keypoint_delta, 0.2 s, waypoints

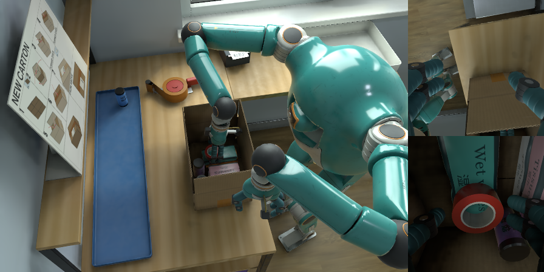R 11 1065 701, -16 99 -2, 14 1 -99, 69, tips 0 -44 145, 12 42 147, -12 43 147. L 124 870 389, 0 100 -2, -100 0 5, 72, tips 0 46 146, 12 -44 146, -12 -44 147. Base. Camera 1144, -2 81 58, 100 2 0

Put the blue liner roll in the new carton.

R500497500499500504501500496t500500500i500500500m500500500 L500500500495500500504500500t500501499i500500500m500500500 B500500500
